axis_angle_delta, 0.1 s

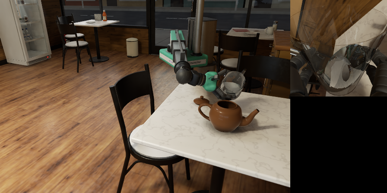R 179 869 898, -94 22 -27, 35 52 -78, 91, tips 18 -54 147, 18 53 147, -18 57 147, -18 -56 147. Camera 891 1688 1332, -29 -86 -43, -95 33 -2

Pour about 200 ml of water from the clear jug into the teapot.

position: 1.5 0.0 1.0; rotation: -0.74 0.58 -0.35 6.3; gripper: 7.6; thumb: 0.0 3.1 -0.3; index: 0.0 -4.8 -0.9; middle: 0.0 -4.8 -0.6; ring: 0.0 4.7 -0.6
